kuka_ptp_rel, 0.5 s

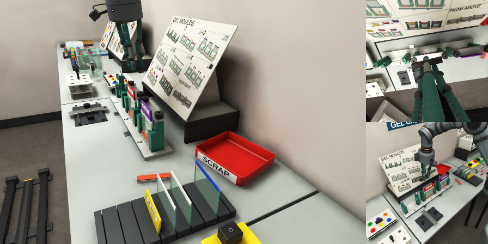R joints 10 -28 26 90 -19 67 -34, 610 100 206, 11 3 -99, 56 -83 4, 25. Torso joints 751. Base. Camera 410 -656 399, 40 79 -47, 90 -44 2

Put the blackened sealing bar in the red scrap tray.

PTP_REL {A1 11.74, A2 2.01, A3 2.12, A4 4.00, A5 7.17, A6 -12.84, A7 -14.52}
GRIP(15.3)
